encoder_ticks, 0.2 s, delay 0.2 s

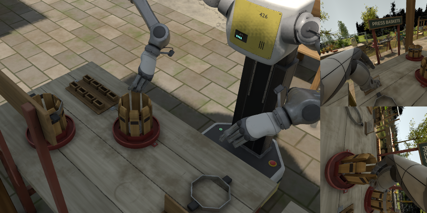R joints 93 69 -115 134 17 -55 59, 604 -200 194, 42 -38 -82, 66 75 0, 5, tips 18 44 132, 25 66 133, 6 65 131, -11 75 131. L joints 37 83 -35 122 69 -31 51, 646 291 302, 20 -51 -83, -93 17 -33, 24, tips 14 -22 134, 17 -79 135, 7 -47 80, -11 -44 71. Torso joints 706. Base. Camera 1287 653 1048, -52 -54 -66, -72 69 1
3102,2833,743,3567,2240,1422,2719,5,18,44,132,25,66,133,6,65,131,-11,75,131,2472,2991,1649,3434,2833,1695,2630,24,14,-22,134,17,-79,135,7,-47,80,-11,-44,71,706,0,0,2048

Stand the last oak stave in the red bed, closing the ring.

3109,2819,737,3560,2267,1414,2709,0,20,58,126,24,58,130,6,59,128,-11,75,131,2472,2991,1649,3434,2833,1695,2630,25,14,-23,134,17,-78,135,7,-47,80,-11,-44,71,706,0,0,2048
